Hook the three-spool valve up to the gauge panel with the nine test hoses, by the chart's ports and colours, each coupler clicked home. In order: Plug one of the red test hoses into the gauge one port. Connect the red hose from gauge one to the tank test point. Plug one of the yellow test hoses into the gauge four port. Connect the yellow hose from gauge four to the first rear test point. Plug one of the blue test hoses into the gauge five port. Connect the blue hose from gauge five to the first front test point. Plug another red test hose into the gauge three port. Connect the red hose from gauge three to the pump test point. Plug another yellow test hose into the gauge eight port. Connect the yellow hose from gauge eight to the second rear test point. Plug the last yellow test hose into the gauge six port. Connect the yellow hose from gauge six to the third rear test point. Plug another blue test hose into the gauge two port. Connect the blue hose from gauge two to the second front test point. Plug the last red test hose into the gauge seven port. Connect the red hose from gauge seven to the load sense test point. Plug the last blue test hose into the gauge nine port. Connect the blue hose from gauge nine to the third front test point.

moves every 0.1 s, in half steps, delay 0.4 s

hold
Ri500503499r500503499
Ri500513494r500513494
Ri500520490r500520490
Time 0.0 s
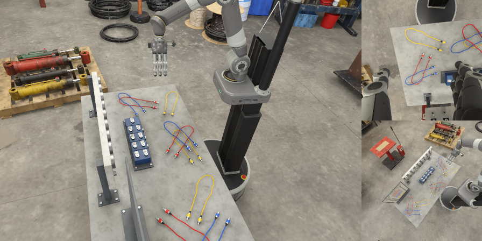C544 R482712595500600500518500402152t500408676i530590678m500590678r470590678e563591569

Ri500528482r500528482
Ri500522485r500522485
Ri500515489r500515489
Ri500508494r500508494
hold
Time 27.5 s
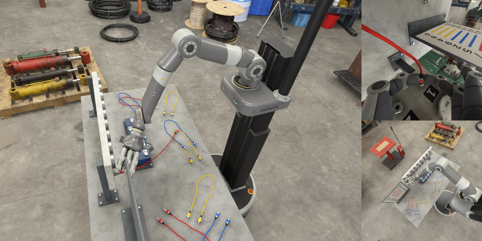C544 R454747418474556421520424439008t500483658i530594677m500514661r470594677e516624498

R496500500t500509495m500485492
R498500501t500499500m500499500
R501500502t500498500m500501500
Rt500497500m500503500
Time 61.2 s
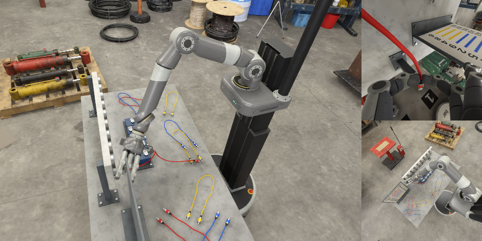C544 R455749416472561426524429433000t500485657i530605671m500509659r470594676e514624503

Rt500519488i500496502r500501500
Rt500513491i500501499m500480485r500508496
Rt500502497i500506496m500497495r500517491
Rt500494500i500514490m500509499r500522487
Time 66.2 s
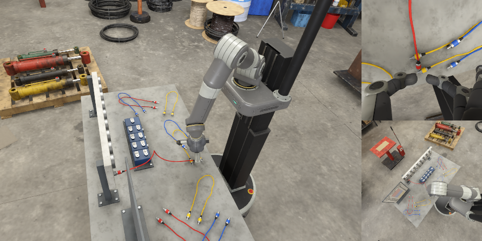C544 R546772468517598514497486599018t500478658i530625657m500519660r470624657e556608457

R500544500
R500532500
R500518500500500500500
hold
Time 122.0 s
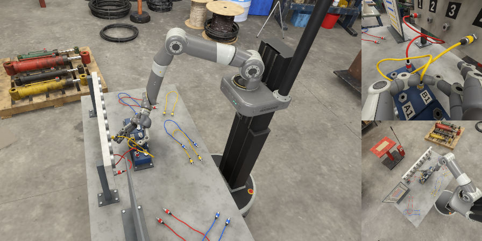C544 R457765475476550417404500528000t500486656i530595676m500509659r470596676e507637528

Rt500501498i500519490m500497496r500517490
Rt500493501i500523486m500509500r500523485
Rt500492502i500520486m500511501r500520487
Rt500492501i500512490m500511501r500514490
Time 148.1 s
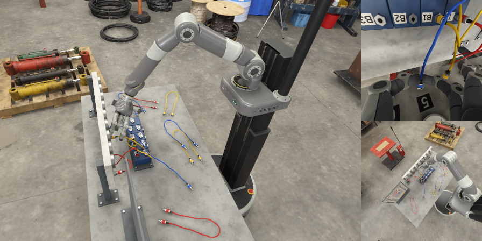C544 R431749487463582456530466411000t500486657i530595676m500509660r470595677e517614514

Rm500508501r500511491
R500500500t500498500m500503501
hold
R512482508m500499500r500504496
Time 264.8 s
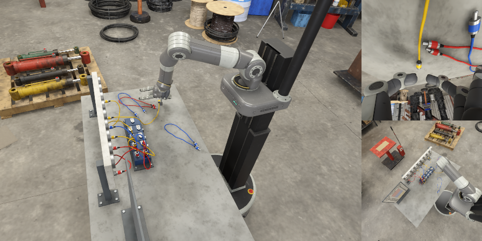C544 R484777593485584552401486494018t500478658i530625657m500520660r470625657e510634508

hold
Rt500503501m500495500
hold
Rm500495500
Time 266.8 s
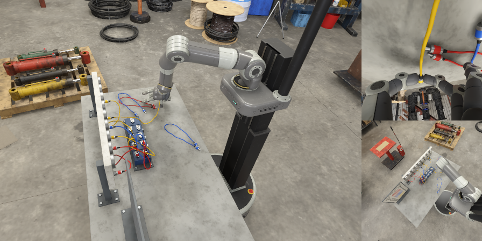C544 R484778593483584552401486492008t500482658i530605671m500513660r470606671e509635508

Rt500509494i500497501
hold
Ri500496502r500499500
Ri500496501
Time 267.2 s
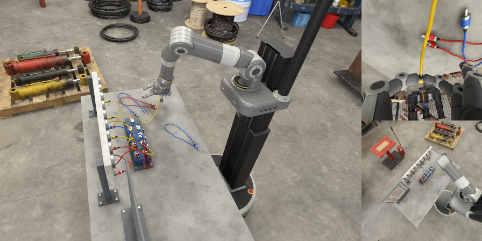C544 R484768593483584552401486492008t500482658i530599675m500513660r470598675e513626508

R497488493
R494466481r500498500
R485456456499508498500
R473458427498522496500
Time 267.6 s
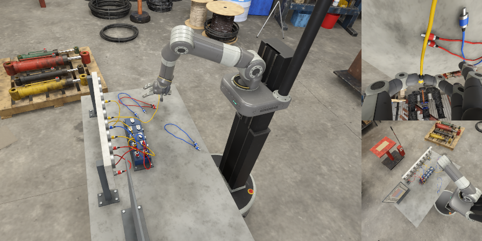C544 R483767593484584552401486492008t500482658i530597675m500513660r470597676e513625507

R463464409493534494500t500512492i500501500m500483490r500501500
R461466406480544494500t500514491m500480488r500501500
R465470415465546495500t500516490m500478486
R469472428451542502500t500517488m500475483
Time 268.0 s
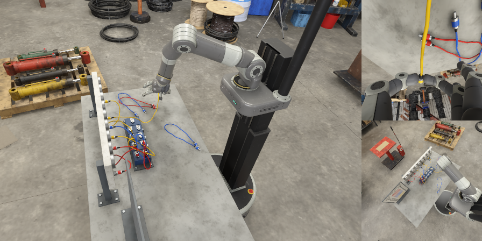C544 R482761588485584552401486494008t500482658i530594676m500513660r470594676e516621502

R472474436443538509500t500519487m500472481
R473472438442538517500
R475474437442536521500
R477474436442534527500m500472480
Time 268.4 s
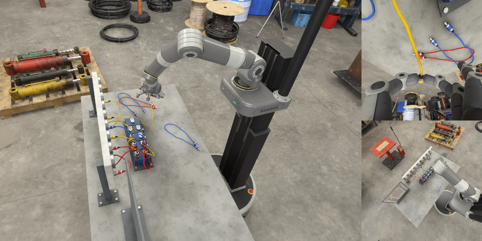C544 R475754568502591541404491525008t500482658i530595676m500513661r470595676e521618492

R478474440446530530500e530454620
R481476441451520532500e526470600
R480478439453512533500e522486591
R478480435453506538500e516500598
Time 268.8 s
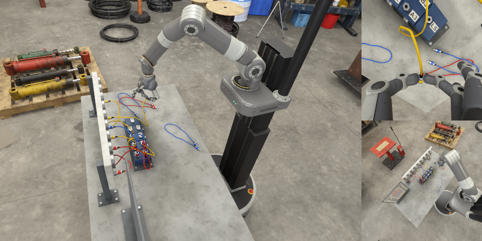C544 R469749553498600501415497553008t500482658i530595676m500513661r470595676e523604516

R478480435452502540500
R475480432452502540500
R468484422451502543500
R461508421461502535500
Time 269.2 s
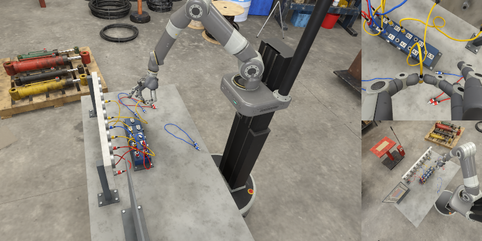C544 R464744538473591468425501566008t500482658i530595676m500513661r470595676e529597536

R454544429475502522500
R456566445488502512500
R466572467
R478558485
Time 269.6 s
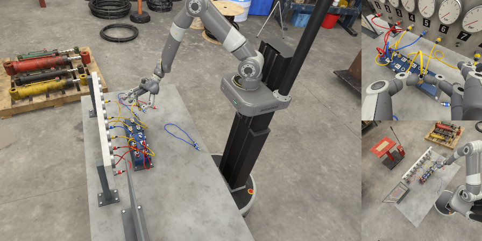C544 R458739522450563441425501566008t500482658i530595676m500513661r470595676e529603556

R487538495498502501500
R493520499
R497510499t500516490i500498501m500473482r500498501
R497504499t500513493i500494503m500478487r500494503
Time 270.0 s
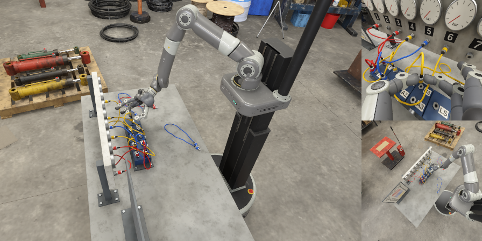C544 R449751510444551435425501566008t500482658i530595676m500513661r470595676e519622559

R499502498t500510495m500483490r500494502
Ri500498501r500498501
R500500500i500502499r500502499
hold
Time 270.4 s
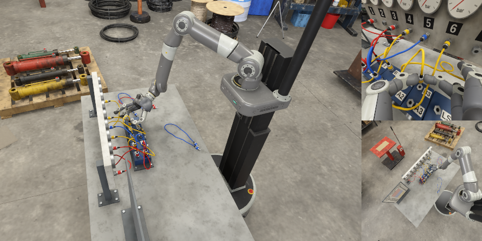C544 R447757509443550435426502567008t500482658i530595676m500513661r470595676e516628559

hold
R503510501506498499500i500502499r500502499
R507520501510496498500
R506520499
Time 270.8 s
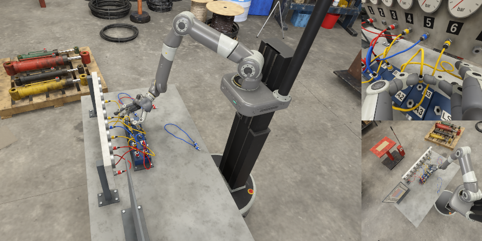C544 R447757509443550435426502567008t500482659i530591678m500513661r470591678e516628559

R503518501
R501516502
R500512500
R500510500
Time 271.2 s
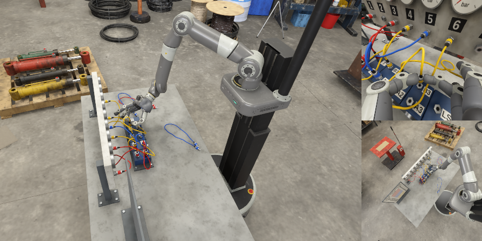C544 R448759509444553436425500566008t500482659i530593677m500513661r470593677e516628557

R500508500
R500508500
R500506500
R500508500t500512493i500501500m500482489r500501500
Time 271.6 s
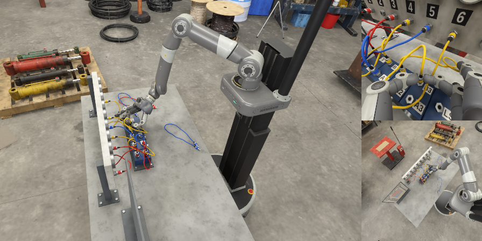C544 R448763509445554436424499565008t500482659i530594677m500513661r470593677e515631558

R500510500t500513492m500479487
R500512500t500515491m500476485
R500512500t500517490m500474482
R500510500t500519489m500471480
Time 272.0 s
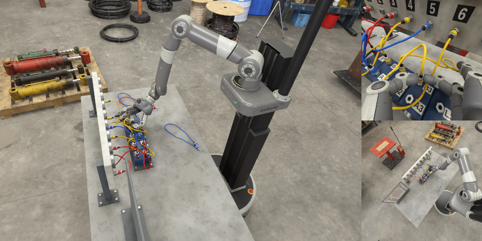C544 R448764509444554436424499566008t500482659i530594677m500513661r470594677e514632558

Rt500520487m500469477
hold
hold
R500504500t500519488i500503498m500472479r500503498
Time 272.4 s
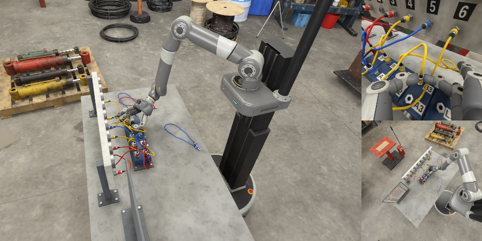C544 R448765509444553436424499566008t500482659i530595677m500513661r470595676e514633558

R500500500t500511493i500514492m500483489r500514492
Rt500502498i500517491m500498497r500524485
R499498498t500499499i500522487m500504499
R495494493497500503500i500518487m500505499r500515490
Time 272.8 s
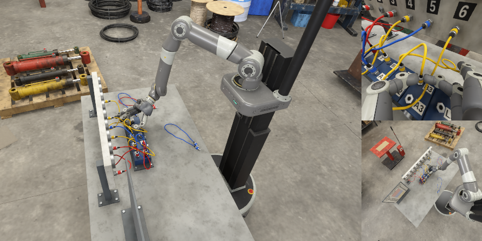C544 R448765509444553436424499566008t500482659i530595677m500513661r470595676e514633558

R489492490493500505500t500498500r500509493
R492496492493500503500t500499500i500508493m500504500r500507495
Ri500504497
hold
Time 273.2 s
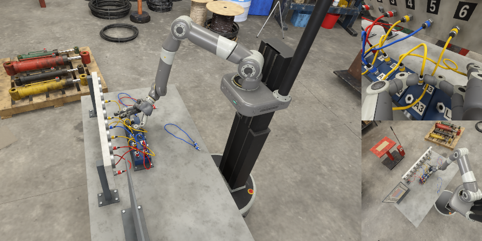C544 R448765509444553436425499566009t500482658i530615665m500514660r470616663e514633557

Rt500505500m500497500
Rm500496500
Rm500496500
Rt500501500m500496500
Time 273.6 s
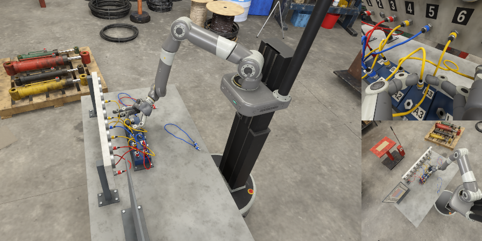C544 R446764508443550435425500566014t500481658i530625656m500518660r470625657e514635559

Rt500498500m500496500
Rm500496500
Rt500499500m500500501
R500500500t500506497i500499500m500492496r500497503
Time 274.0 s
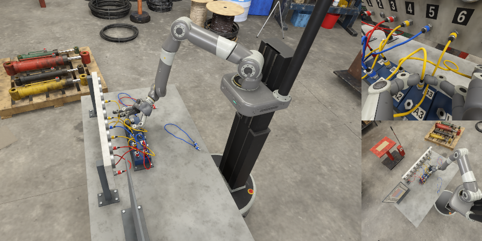C544 R446764508443550434425500566007t500485658i530623658m500515660r470625657e514635559

Rt500510495i500495504m500487492r500493506
Rt500510495i500491507r500493506
Ri500492506r500492506
R500504500i500495504r500492506
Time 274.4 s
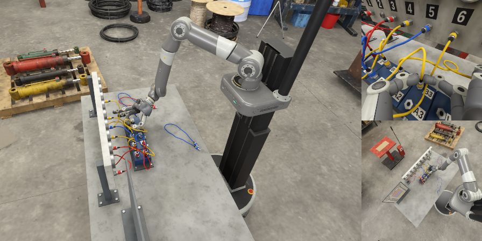C544 R446764508443550435425500566006t500483658i530623658m500512660r470625657e514635559

R500510500i500498501m500487493r500492506
R501514502t500509495m500486492r500492505
R501518502502500499500t500511494m500483490r500492505
R501520502t500513493i500496502m500481488r500492505
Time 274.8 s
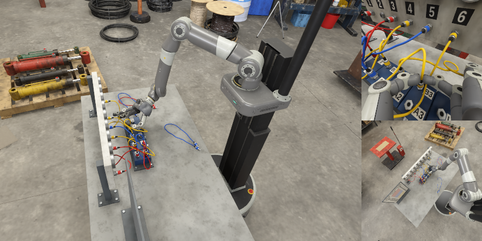C544 R446764507443550434425500566002t500486657i530609669m500511659r470616664e514635559

R501522502t500514492i500494504m500478486r500492505
R501524502t500516491i500493504m500476484r500493504
R499520503t500517490i500495503m500474482r500496502
Ri500498501
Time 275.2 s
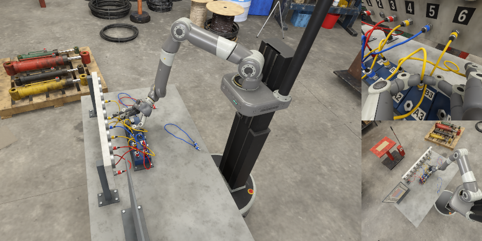C544 R446765507443550434425500566001t500486656i530608670m500510658r470607670e513636558

Ri500498501r500498501
Rm500474483
hold
hold
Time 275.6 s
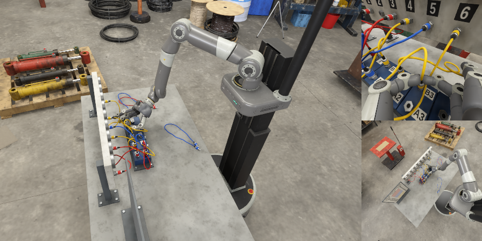C544 R446766507443550434425500566000t500487656i530601674m500510658r470599675e513637558

R502512506
R502506506
R501500506
R501496506
R500496504
R500496504
hold
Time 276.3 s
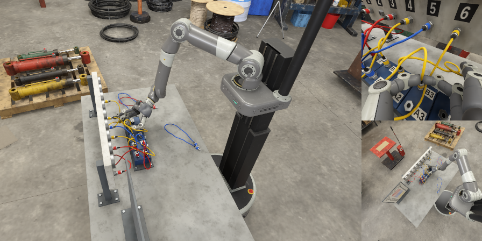C544 R446766507443550435425500566000t500487656i530600674m500510658r470598675e513636558

hold
Rt500516491i500501499m500476484r500502499
Rt500506496i500511493m500488492r500512493
Rt500496500i500520487m500504499r500516490
Rt500492501i500521485m500509501r500522485
Rt500492501i500514489m500510501r500518486
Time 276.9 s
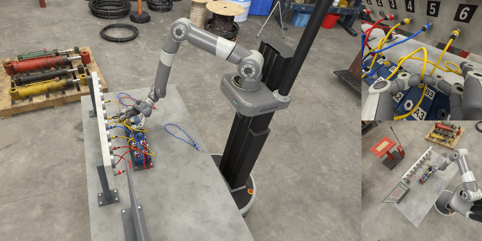C544 R446765507443550435425500566000t500487657i530600674m500510659r470598675e513636558

Rt500493501i500506494m500510502
Rt500497500i500503497m500507501
Ri500506495m500505501r500505496
R506492504t500501500r500505496
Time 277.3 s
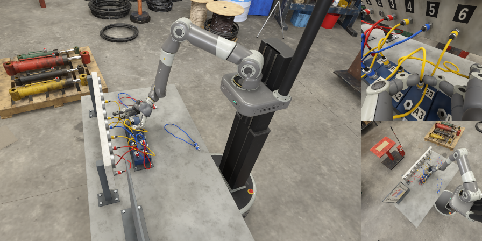C544 R446765508443550435425500566009t500482657i530619662m500515659r470617664e513636558

R515478513m500501501
R520458522499500494500m500500501r500501499
R523440523499498483500m500497500
R519432518500498470500m500496499
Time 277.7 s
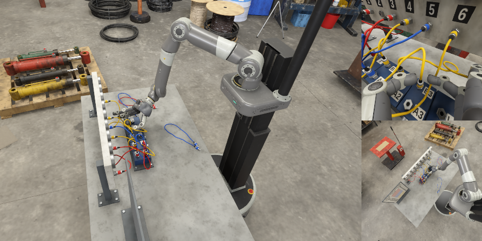C544 R446765508443550435425500566022t500478657i530620662m500523660r470622659e513635558

R512436508500498461500e522416445
R507438501501498458500r500502498
R506436499502500460500
R511436500505500465500
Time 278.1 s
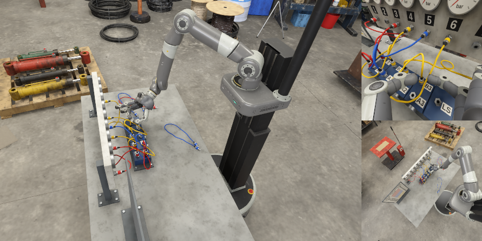C544 R451754512448555434425507566020t500479658i530624657m500522661r470623658e517625559

R529456496503498477500
R551482493
R583510490496502486500
R609528490493508475500
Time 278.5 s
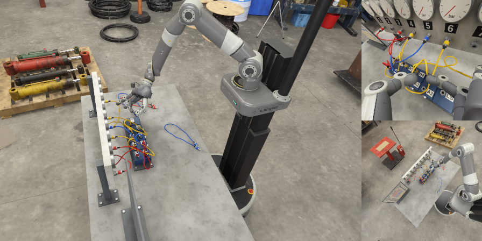C544 R453741513466568435430528566018t500479658i530624657m500520660r470623659e522609547

R614534487495518459500
R606532487497530447500
R592530486499536442500
R582528488502540438500
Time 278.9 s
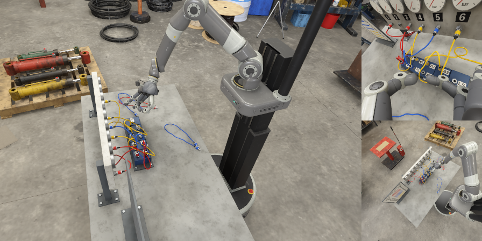C544 R468739511474571435436537567018t500479658i530624657m500520660r470623659e527601543

R578526490506542439500
R578524490509542441500
R578524490513542444500
R578526490514542446500
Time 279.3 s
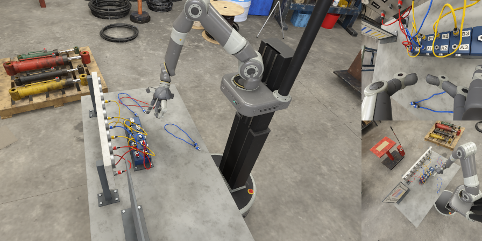C544 R490746509488577438473558577018t500479658i530624657m500520660r470623659e527599538

R578526488516542447500
R578526488519540448500
R578526488522538451500
R578526490525538452500
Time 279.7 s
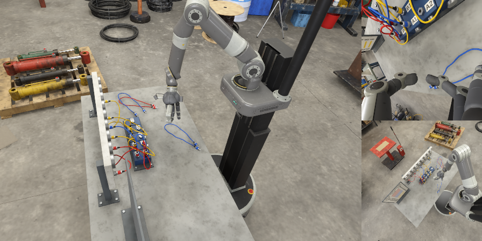C544 R508751507503583445525553581018t500479658i530624657m500520660r470623659e526599526

R581528491526536454500
R582532488527532458500
R574544490522522464500
R560552492514512472500
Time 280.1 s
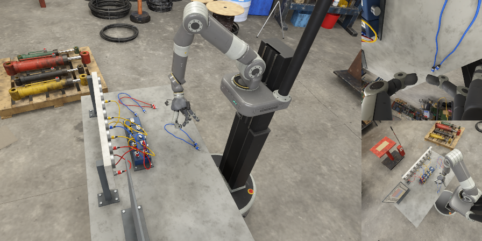C544 R526757504520586453565524572018t500479658i530624657m500519660r470623659e525602512

R535546496506504484500
R513532499
R503520501
R500510500
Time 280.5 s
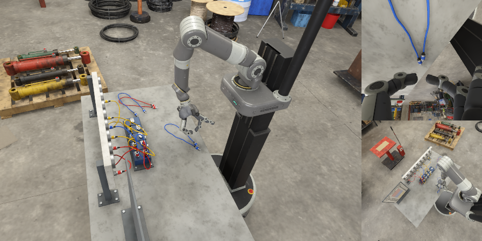C544 R543765502537585462581491558018t500479658i530624657m500520660r470623659e523611498

hold
hold
hold
R500522500
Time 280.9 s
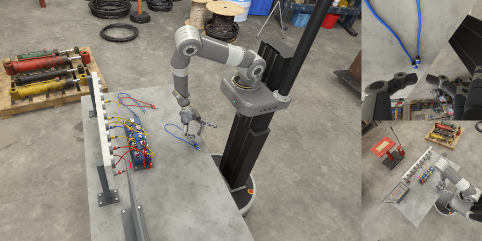C544 R546772502540584463581486557018t500479658i530624657m500520660r470623659e518620495

R499546498500498500500
R497556499500496500500
R497554499501496502500
R500546500
R502532499
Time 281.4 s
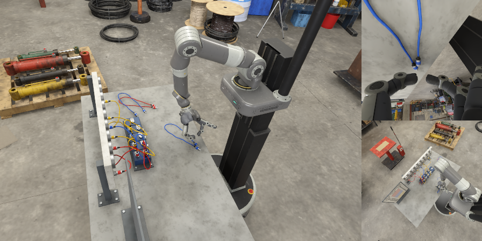C544 R546774502540584463581486557018t500479658i530624657m500519660r470623659e517622495

R500516500
R501508502502500499500t500502501m500496500r500502498
Rt500502502m500495500
Rt500502502
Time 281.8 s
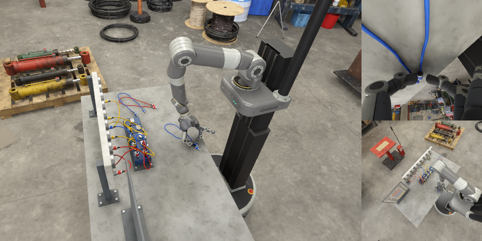C544 R546785502541584464580486559018t500479658i530624657m500519660r470623659e513634495

Rt500502502m500495500
Rt500498502m500499500
Rt500501500i500499501m500494497r500501499
Rt500502500i500497502m500494497r500499500
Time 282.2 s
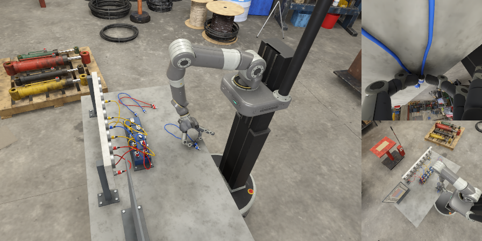C544 R546787501540584464580487559012t500481656i530624657m500517660r470622659e513635495

R503498503t500503500i500496503m500493497r500499501
R503490503t500504500i500496503m500493497r500499501
R503482503t500505498i500494505m500492496
R501472502t500506497i500494505m500491495
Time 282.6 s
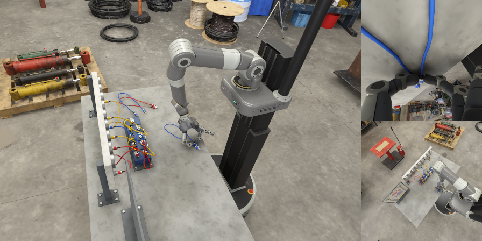C544 R546787501540584464580487559009t500482656i530624657m500514660r470622660e513635495

R500456500t500507497i500494505m500490495r500499501
R502442499i500496503m500489495
R500440500t500508496m500488494r500498501
R500446500
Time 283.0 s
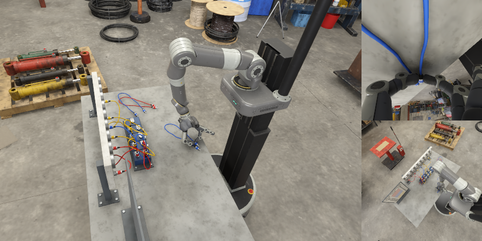C544 R546785502541584465580486559008t500481658i530619661m500513660r470619662e514633495

R500460500t500509495i500498501m500486492r500499501
R500474500i500498501m500485492r500495503
R502488499t500510495i500497502m500485491r500494504
Ri500497502m500484491r500497502
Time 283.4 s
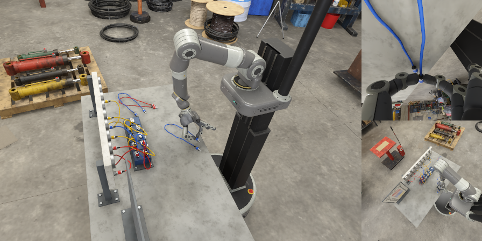C544 R546773502540584465580486559008t500482658i530613666m500513660r470618663e518621494

Rt500511494m500483490r500496503
hold
R497496499t500512493i500498501m500482489r500495503
R493468494
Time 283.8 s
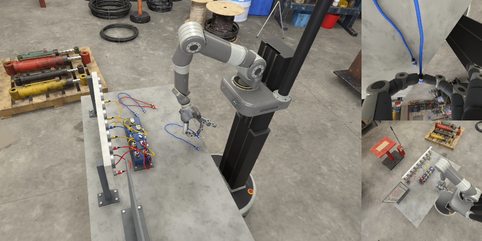C544 R546767502541584465580486559008t500482658i530611668m500513660r470613666e522615493

R488438488498494501500t500513493i500497501m500480488
R478414479496474506500t500513492i500498501m500480487r500498501
R469404470491454508500
R469414468485436511500t500514492i500498501m500478486r500497502
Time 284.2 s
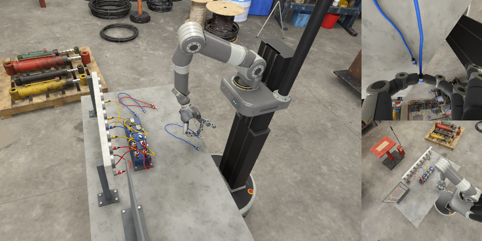C544 R546767502541584465580486559008t500482658i530608669m500513661r470609669e522615493

R470428472481424511500
R470440472479418507500t500515491i500497502m500477485r500497502
R471446473478418505500
R472450471477418501500t500515490i500498502m500476484r500497501
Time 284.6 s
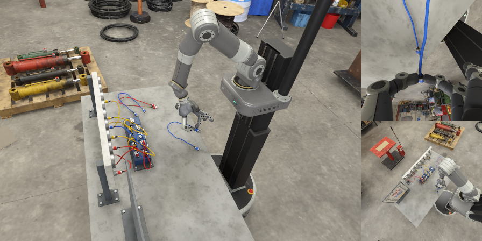C544 R541749497543585469568492573008t500482658i530606670m500513661r470606670e535599491

R469454470475418498500t500516490i500498501m500475483
R467456469476418495500t500516489i500497501r500497501
R465460465479418492500t500517489i500497501m500474482
R464464461479418487500
